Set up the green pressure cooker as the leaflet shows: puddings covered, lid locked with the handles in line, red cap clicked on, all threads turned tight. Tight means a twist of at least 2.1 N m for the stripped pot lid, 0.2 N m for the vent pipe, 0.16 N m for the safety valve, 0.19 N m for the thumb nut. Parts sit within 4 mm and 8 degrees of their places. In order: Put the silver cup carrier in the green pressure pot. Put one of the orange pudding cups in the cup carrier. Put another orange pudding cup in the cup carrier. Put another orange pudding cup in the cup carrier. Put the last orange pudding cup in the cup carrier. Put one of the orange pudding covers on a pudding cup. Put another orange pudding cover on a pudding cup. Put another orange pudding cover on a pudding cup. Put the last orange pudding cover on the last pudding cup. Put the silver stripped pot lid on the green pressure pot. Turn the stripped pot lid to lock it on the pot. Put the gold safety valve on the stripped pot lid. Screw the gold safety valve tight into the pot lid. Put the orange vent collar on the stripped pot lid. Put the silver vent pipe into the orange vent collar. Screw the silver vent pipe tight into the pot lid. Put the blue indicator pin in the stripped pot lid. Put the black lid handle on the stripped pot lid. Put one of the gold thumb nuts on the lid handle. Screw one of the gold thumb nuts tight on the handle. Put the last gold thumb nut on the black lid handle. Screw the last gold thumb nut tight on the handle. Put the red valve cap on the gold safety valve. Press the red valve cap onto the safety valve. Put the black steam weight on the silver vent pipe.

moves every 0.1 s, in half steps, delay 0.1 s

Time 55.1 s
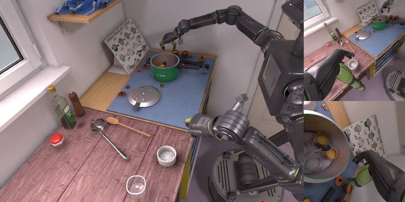C542 R518677580508591540402499521056t515511624i524582625m506582625r490541565l478540558e614621561 L537650365522594527577500437096t515512623i523394624m506394625r490460566l479461560e601647311

R565526572500572500500l500499501
R565528572501570498500
R564528569501568498500
R558524562500562500500
R552522557502556501500
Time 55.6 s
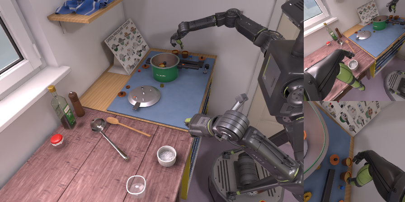C542 R537685599531591526437500578056t515511624i524582625m506582625r490540566l478539560e613625562 L537650366522594527577500437096t515512623i523394624m506394625r490460566l479461560e601647311

R547522550501550498500
R540524542501542498500
R530530530500530500500
R522534520500520500500
R513522511
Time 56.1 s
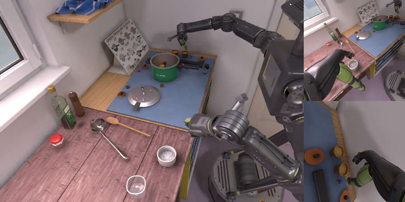C542 R548692611539591510476500597056t515511624i524582625m506582625r490540566l478539560e608631559 L537650366522594526577500437096t515512623i523394624m506394625r490460566l479461560e601647311

R504506502502502501500
hold
R503496499500500500500
hold
hold
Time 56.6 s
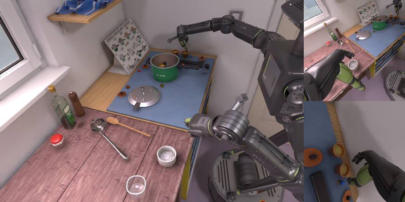C542 R550695613540591508480500598056t515511624i524582625m506582625r490540566l478539560e607633559 L537650366522594526577500437096t515512623i523394624m506394625r490460566l479461560e601647311

R501516498t500494500i500506500m500506500
R501534498t500492500i500508500m500508500
R503540499
R503536499
R503528499
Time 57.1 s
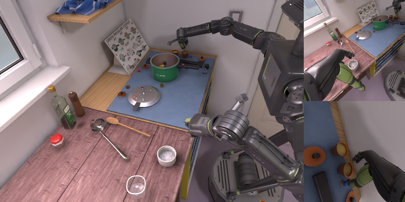C542 R550702613540591508480500598069t514505624i524589625m506589625r490540566l478539560e606636558 L537650366522594526577500437096t515512623i523394624m506394625r490460566l479461560e601647311

R504522497
hold
R501502498
hold
hold
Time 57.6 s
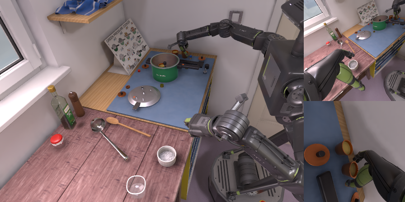C542 R550707612540591508480500598071t514504624i524590625m506590625r490540566l478539560e605639558 L537650366522594526577500437096t515512623i523394624m506394625r490460566l479461560e601647311

Rt501507500i500493500m500494500
Rt501513500i500487500m500488500
Ri500488500m500488500
Rt500503500i500498500m500499500
Rt500506499i500498500m500499499r500500498l501501498
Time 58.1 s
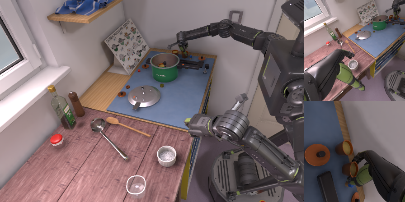C542 R550707612540591508480500598052t515513624i524580625m506581626r490540566l478539560e605639558 L537650366522594526577500437096t515512623i523394624m506394625r490460566l479461560e601647311

Rt500511499i499496500m500497499r500500497
R503494499l501501497
R499470493t501511499i499493499m500494499r500500497
R494444486500498500500i500492499m500494499r500500497l501500498
R485432468l500500498
R477432451500498500500r500500497l500500498
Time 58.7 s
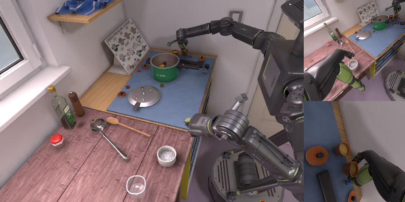C542 R549701611540591509479500598048t515516624i524579625m506580625r490540562l479540556e606636558 L537650366522594526577500437096t515512623i523394624m506394625r490460566l479461560e601647311

R466432434500496500500l500500498
R458432422500494500500e477464480
R454432413501494498500r500501498l500501498e466464470
R455430411499494497500e464466464
R453430410498494499500e460470460
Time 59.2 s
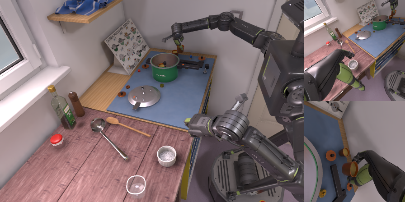C542 R537681590540591511475499597048t516516624i524579625m506579625r490541558l478541553e602626555 L537650366522594526577500437096t515512623i523394624m506394625r490460566l479461560e601648311

R455436411500496500500r500501498l500501498e458474455
R457454414500496500500e457480452
R458472419500494500500e458488450
R462482428r499502499e461496452
R468492438500496500500e466500456
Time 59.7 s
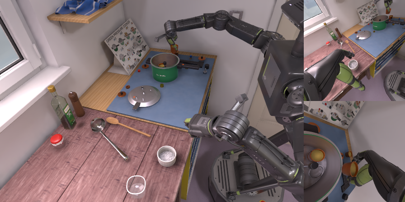C542 R524669567539591513470499595048t516516624i524579625m506579625r490542556l478542551e591620543 L537650365522594527577500437096t515512623i523394624m506394625r490460566l479461560e601647311

R477508455
R486522471
R495518487
R501504498499498502500
R504498502
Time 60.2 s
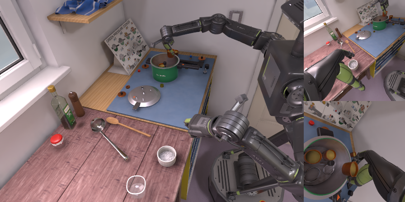C542 R519672557539591514468499595048t516516624i524579625m506579625r490543555l478542551e585621536 L537650365522594527577500437096t515512623i523394624m506394625r490460566l479461560e601647311

hold
hold
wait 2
R503498504
hold
hold
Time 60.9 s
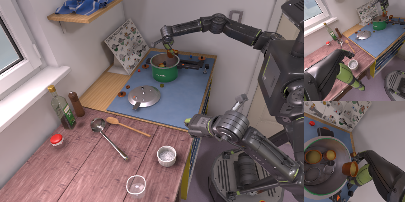C542 R519671557538591514468499595048t516516624i524579625m506579625r490543555l478542551e585621536 L537650365522594527577500437096t515512623i523394624m506394625r490460566l479461560e601647311

hold
R505514503499500497500
R505530503
R504544502499500497500
R504550502
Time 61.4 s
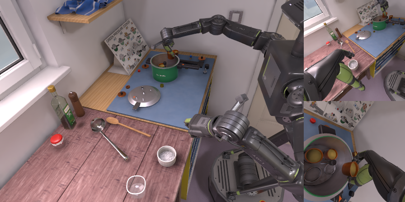C542 R519676558540591513468500595048t516516624i524579625m506579625r490543555l478542551e585623536 L537650365522594527577500437096t515512623i523394624m506394625r490460566l479461560e601647311

R504562502
R504566502
R504564502e490532493
R502558501e492526489
R503550499
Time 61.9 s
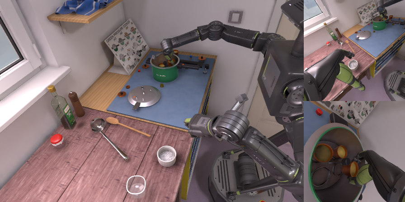C542 R519694558541590513468501595048t516516624i524579625m506579625r490543555l478542551e584632536 L537650365522594527577500437096t515512623i523394624m506394625r490460566l479461560e601647311

R502540501t500511498
R504530502
R504520502
R502510501
hold
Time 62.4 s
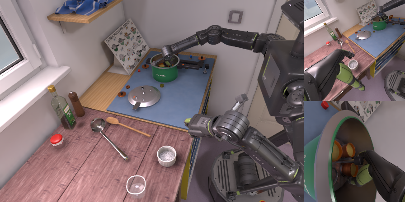C542 R519703558540591513468501595048t515515624i524578625m506579625r490543555l478542551e583637535 L537650365522594527577500437096t515512623i523394624m506394625r490460566l479461560e601648311

hold
Rt500509500i499495500m500497500
Rt500503500i500498500m500499500
R504498500t500499500i500501500m500501500
Rt500497500i500503500m500503500
hold
Ri500502500
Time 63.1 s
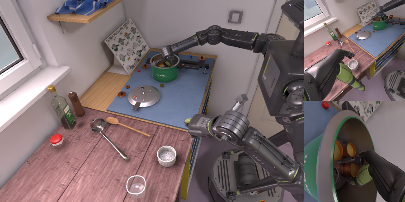C542 R519703558540591513468501595051t515514624i524579625m506580625r490543555l478542551e582637535 L537650365522594527577500437096t515512623i523394624m506394625r490460566l479461560e601648311

R502498501t500499500r500499502l500499501
Rr500498506l501498506
R502496501r500498504l501499504
R504494502t500499500i499500500r501497504l501498504
R504488502r501498504l501498503
R504466502
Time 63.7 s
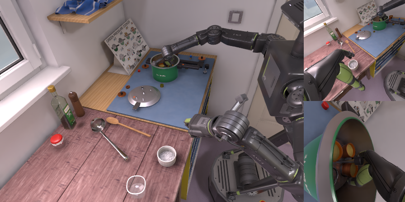C542 R519703558540591513468501595055t515512624i524582625m506582625r490541561l478540555e582637535 L537650365522594527577500437096t515512623i523394624m506394625r490460566l479461560e601648311

R502442501r500500502l500500502
R504424502r499500502
R504416504l500501501e506454501
R507414517499496502500r500501502
R509422536498490504500r500501501l500500501
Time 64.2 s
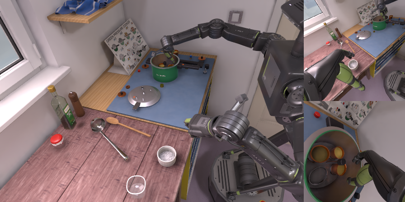C542 R519687558540591513468501595056t515511624i523582625m506582625r490539565l478539558e584629537 L537650365522594527577500437096t515512623i523394624m506394625r490460566l479461560e601647311

R519458574496478509500
R525492608494468513500
R529516621491464513500
R528528621491462513500e576516567
R527532613491464513500
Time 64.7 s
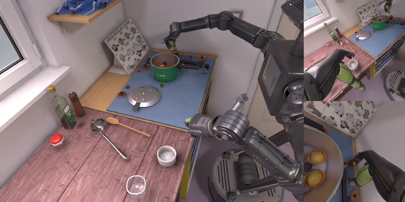C542 R523678579529594517447501585056t515511624i523582625m506582625r490540566l478539559e600624553 L537650366522594527577500437096t515512623i523394624m506394625r490460566l479461560e601647311

R524530605491466513500
R523530598492470512500
R520530590493472510500
R517528578494476508500
R515528565494480508500
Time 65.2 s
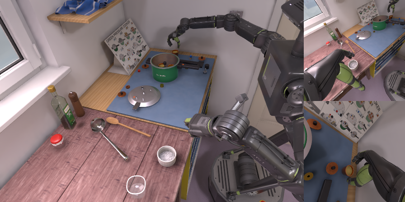C542 R529688610513598515422500563056t515511624i523582625m506582625r490540566l478539559e615632563 L537650366522594527577500437096t515512623i523394624m506394625r490460566l479461560e601648311

R511532546496486504500
R508534529496492503500
R503520513499496502500
hold
hold
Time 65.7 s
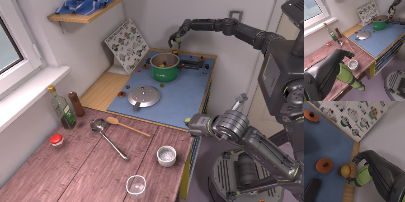C542 R531696620509599513417500555056t515511624i523582625m506582625r490540566l478539559e613638563 L537650366522594526577500437096t515512623i523394624m506394625r490460566l479461560e601648311

hold
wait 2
R502498496
hold
R502496496
hold
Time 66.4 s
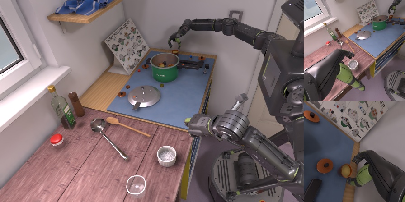C542 R531696619509599513417500555056t515511624i523582625m506582625r490540566l478539559e613638563 L537650366522594526577500437096t515512623i523394624m506394625r490460566l479461560e601648311

hold
hold
R503514499500498500500t500492500i500508500m500508500
R503530499
R503538499
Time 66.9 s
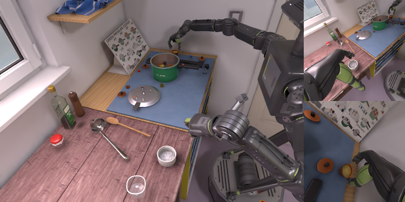C542 R531698619509599513416500555063t515508624i523586626m506586625r490540566l478539559e613639563 L537650366522594526577500437096t515512623i523394624m506394625r490460566l479461560e601648311

R501536498
R503530499
R503522499
R503510499
hold
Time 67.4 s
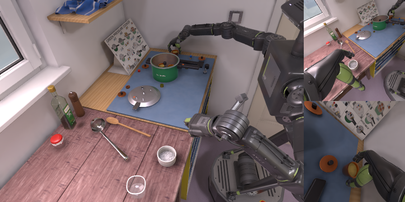C542 R531706619509599513416500555071t515503624i523590625m506590625r490540566l478539559e611644562 L537650366522594526577500437096t515512623i523394624m506394625r490460566l479461560e601648311

hold
hold
Rt500512500i500488500m500488500
hold
Rt500512500i500489500m500488500
Rt501503500i500499500m500499500
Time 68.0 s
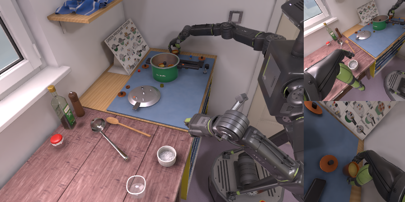C542 R531707619509599513416500555054t515512624i523581625m506581625r490540566l478539559e611644561 L537650366522594526577500437096t515512623i523394624m506394625r490460566l479461560e601648311

Rt501507500i500498500m500499500r500500498l501501498
Rt501511499i500496500m500497499r500500497
R501482494499498502500l501501497e503486504
R499456488499496502500t500511499i499492499m500493499r500500497e509474509
R497436474500490500500r500500497l501500498e522464513
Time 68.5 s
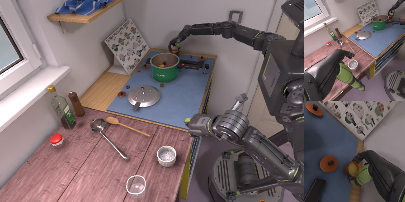C542 R531705618508599513416500554049t515515625i524580626m506579625r490540563l479540557e612643562 L537650366522594526577500437096t515512623i523394624m506394625r490460566l479461560e601648311

R495428455500484500500l500500498
R490426435500478500500t501512498r500500497l500500498
R485426417500470500500
R482426406500466500500r500501497l500501498
R480424401500464500500
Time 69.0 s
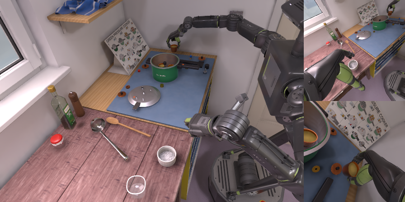C542 R527685602505599515406499535048t515515624i523578625m506578625r490540559l479540554e620633566 L537650366522594526577500437096t515512623i523394624m506394625r490460566l479461560e601647311

R479428394498462499500e504472497
R479436389498460499500r500501498l500501498
R478452387500458500500
R476470381500456500500
R476484386498458499500t500512499r499502499
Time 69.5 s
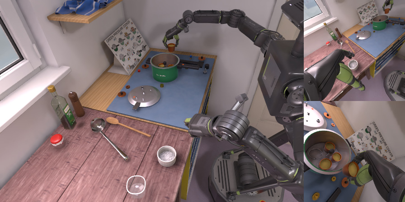C542 R521670576500599516400499502048t515515624i523578625m506578625r490541556l478542551e621628565 L537650366522594526577500437096t515512623i523394624m506394625r490460566l479461560e601648311

R480488396498462499500e471490486
R483490407500466500500e470488485
R484494419500470500500
R489506437498476499500
R492518454497482501500
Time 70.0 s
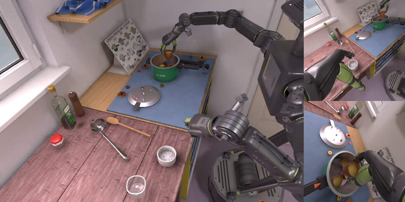C542 R515668548495599516405501467048t515515625i523578625m506578625r490543556l478542551e614626562 L537650366522594527577500437096t515512623i523394624m506394625r490460566l479461560e601648311

R496520471499490502500
R501510489
hold
hold
R504498502
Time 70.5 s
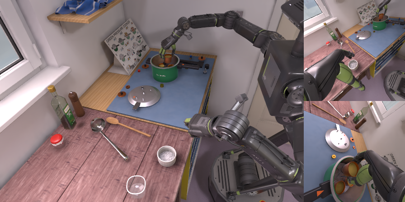C542 R513671541493599515409500459048t515515625i523578625m506578625r490543556l478542551e611627561 L537650366522594527577500437096t515512623i523394624m506394625r490460566l479461560e601648311

hold
R503500504
hold
hold
hold
R502512501502500501500
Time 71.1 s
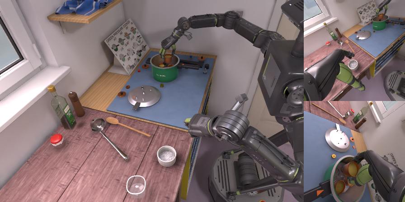C542 R513672542493599515409500459048t515515625i523578625m506578625r490543556l478542551e612628561 L537650366522594527577500437096t515512623i523394624m506394625r490460566l479461560e601648311

R502528501504500502500
R502542501
R502550501
R503562499e494518499
R503566499e492520498
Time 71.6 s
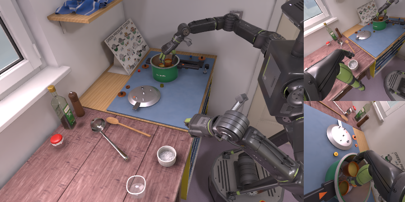C542 R513682542493598516409500459048t515515625i523578625m506578625r490543556l478542551e612631562 L537650365522594527577500437096t515512623i523394624m506394625r490460566l479461560e601648311

R503564499e496518498
R502558501e495518497
R502548501
R503540499
R503530499
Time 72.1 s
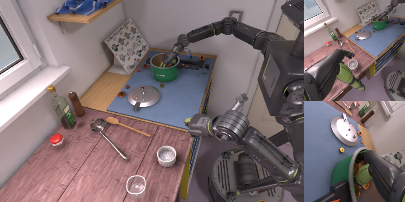C542 R513699542493598516409500459048t515515625i523578625m506578625r490543556l478542551e610636561 L537650366522594527577500437096t515512623i523394624m506394625r490460566l479461560e600648311

R504520502
R504508502
hold
hold
hold
Rt501506500i500497500m500497500
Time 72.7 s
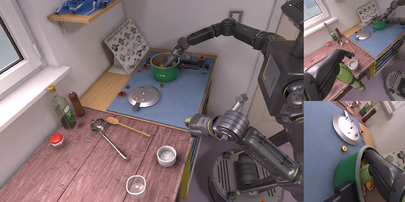C542 R513703542493598516409500459048t514515625i523578625m506578625r490543556l478542551e610638561 L537650365522594527577500437096t515512623i523394624m506394625r490460566l479461560e601648311

R502498501t501500500i500499500m500499500
R503496499t500498500i500502500m500502500
R503496499t500496500i500504500m500504500
R502494501
R502488501t500498500i500502500
R502470501
R503450499
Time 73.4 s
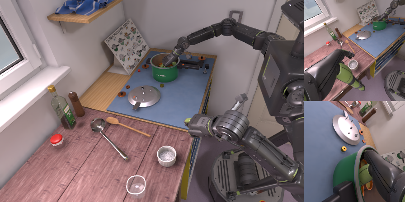C542 R513702542493598516409500459056t514510625i524582626m506582626r490543556l478542551e610638561 L537650366522594527577500437096t515512623i523394624m506394625r490460566l479461560e600648311

R502436501r500499502l500499501
R503430504r500498506l501498505
R505426513502502501500t500501500r500499504l500499504
R507428526504506502500r501497504l501498504e512468504
R509442540506510501500r500498504l501498503e513476504
